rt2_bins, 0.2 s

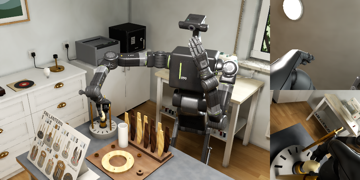R 361 -485 974, 7 6 -100, -100 6 -7, 23, tips 11 27 124, 24 65 125, 6 64 125, -10 42 57, -21 40 52. L 222 38 1453, -58 -62 53, -65 -4 -76, 96, tips 15 12 123, 21 -106 124, 4 -106 125, -13 -107 122, -28 -104 102. Base. Camera 1669 294 1885, -83 -35 -44, -39 92 0

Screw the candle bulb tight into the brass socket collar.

0 128 128 128 128 129 81 239 129 129 129 128 128 128 128 128 128 128 129 127 128 129 127 128 128 128 128 128 128 0 128 128 128 128 128 128 128 128 128 128 128 128 128 128 128 128 128 128
